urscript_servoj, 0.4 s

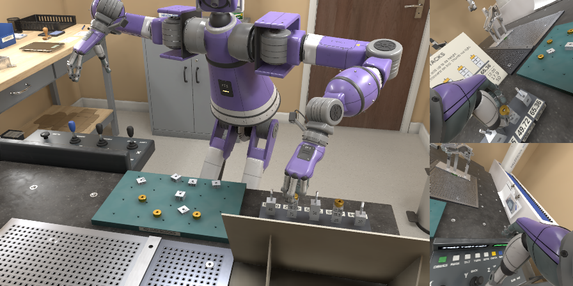R joints 117 97 -64 143 80 -90 62, 351 -332 272, 0 0 -100, 95 -30 0, 96, tips 15 -12 123, 21 106 124, 4 106 125, -13 107 122. L joints 109 97 -98 118 69 -42 25, 425 404 94, 0 0 -100, -100 8 0, 27, tips 15 -26 124, 23 -68 126, 6 -68 125, -10 -41 65. Torso joints 444. Camera 1225 640 695, -76 -44 -48, -50 87 -1
servoj([2.0448, 1.6902, -1.1144, 2.4950, 1.3915, -1.5776, 1.0748]) # right
rq_move(0) # right
set_thumb([0.015, -0.012, 0.123]) # right
set_index([0.021, 0.106, 0.124]) # right
set_middle([0.004, 0.106, 0.125]) # right
set_ring([-0.013, 0.107, 0.122]) # right
servoj([1.8946, 1.6946, -1.7151, 2.0645, 1.1994, -0.7396, 0.4431]) # left
rq_move(183) # left
set_thumb([0.015, -0.026, 0.124]) # left
set_index([0.023, -0.068, 0.126]) # left
set_middle([0.006, -0.068, 0.125]) # left
set_ring([-0.010, -0.041, 0.065]) # left
set_torso([0.444])

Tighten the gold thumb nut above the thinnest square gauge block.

servoj([1.8921, 1.6962, -1.7148, 2.0627, 1.2105, -0.7341, 0.4239]) # left
rq_move(209) # left
set_thumb([0.015, -0.030, 0.124]) # left
set_index([0.023, -0.062, 0.126]) # left
set_middle([0.006, -0.063, 0.125]) # left
